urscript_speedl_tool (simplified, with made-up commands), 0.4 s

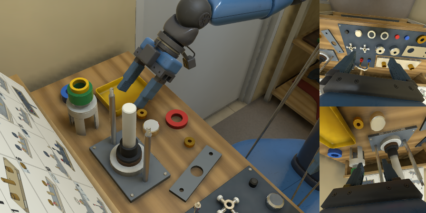R -25 580 570, -56 71 -44, 62 0 -79, 54. L 337 518 306, -23 96 -15, 54 0 -84, 94. Base. Camera 703, 5 73 68, 100 -6 0

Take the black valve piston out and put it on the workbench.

right: speedl(in_tool([-0.024, 0.177, 0.082, 0.00, 0.00, 0.00]), a=5)
right: rq_move(109)
left: speedl(in_tool([0.000, 0.000, 0.000, 0.00, 0.00, 0.00]), a=5)
left: rq_move(0)
set_base([0.000, 0.000, 0.000])
